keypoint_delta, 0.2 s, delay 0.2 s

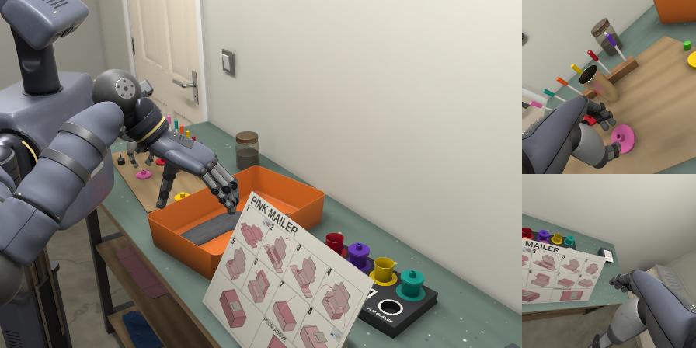R -116 463 835, 0 100 0, 100 0 -1, 96, tips 15 -12 123, 21 106 124, 4 106 125, -13 107 122, -28 104 102. L -427 837 1794, 0 100 0, -85 0 -52, 27, tips 15 -25 124, 24 -68 125, 6 -68 125, -10 -40 66, -21 -39 59. Base. Camera 1783, -1 44 90, 100 2 0

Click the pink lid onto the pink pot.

R500500500 L500514500497500498505500503t500500500i500500500m500500500r500500500l500500500 B500500500
